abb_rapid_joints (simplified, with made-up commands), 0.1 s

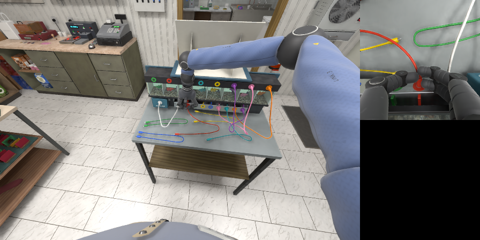R joints 97 11 -111 83 -69 1 78, 856 53 63, 13 -1 -99, 10 100 0, 0, tips 0 -14 160, 15 3 161, -15 13 161. Torso joints 741. Base. Camera 134 7 707, 68 9 -73, 13 -99 0
MoveAbsJ [97.1,10.8,-111.4,83.2,-69.2,1.4,78.4], v10, fine, tool0;
g_MoveTo 0.0;
Set_thumb [0.0,-14.0,160.1];
Set_index [15.2,3.5,160.8];
Set_middle [-15.2,13.3,161.4];
Set_torso [741.0];
Set_base [0.0,0.0,0.0];

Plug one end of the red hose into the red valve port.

MoveAbsJ [96.9,10.5,-111.5,81.6,-69.0,1.7,77.4], v80, fine, tool0;
Set_thumb [0.0,10.1,142.1];
Set_index [15.2,-15.6,146.8];
Set_middle [-15.2,-7.6,148.3];
Set_base [0.1,-0.1,0.0];
